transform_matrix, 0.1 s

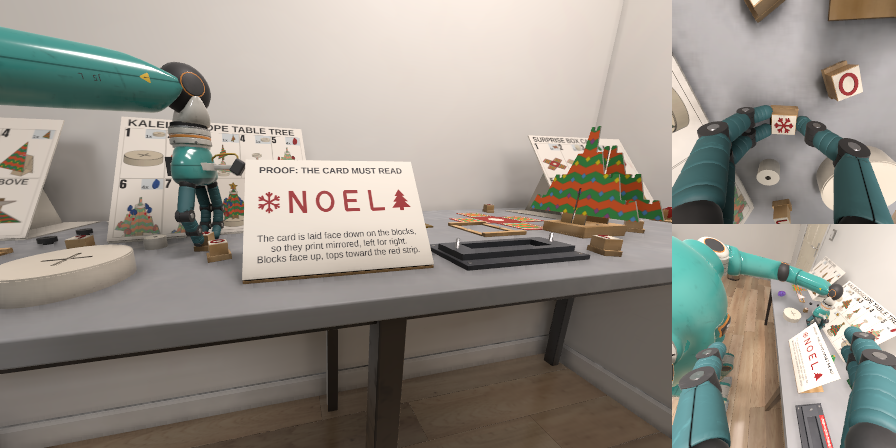R 290 -256 348, 23 89 -40, 95 -11 30, 126, tips 0 -75 146, 12 74 147, -12 74 147. L 613 130 29, 0 0 -100, -99 11 0, 24, tips 0 21 145, 12 -21 146, -12 -20 146. Base. Camera 180 -20 129, 96 -21 -21, -21 -98 0
right matrix: -0.227 0.946 0.232 0.290 0.445 -0.111 0.889 -0.256 0.866 0.305 -0.396 0.348; gripper: 0.126; thumb: 0.000 -0.075 0.146; index: 0.012 0.074 0.147; middle: -0.012 0.074 0.147
left matrix: -0.115 -0.993 0.002 0.613 -0.993 0.115 -0.004 0.130 0.004 -0.002 -1.000 0.029; gripper: 0.024; thumb: 0.000 0.021 0.145; index: 0.012 -0.021 0.146; middle: -0.012 -0.020 0.146
base: 0.000 0.000 0.000

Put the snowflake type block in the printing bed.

left matrix: -0.115 -0.993 0.002 0.613 -0.993 0.115 -0.004 0.130 0.004 -0.002 -1.000 0.030; gripper: 0.007; thumb: 0.000 0.011 0.141; index: 0.012 -0.013 0.143; middle: -0.012 -0.013 0.143
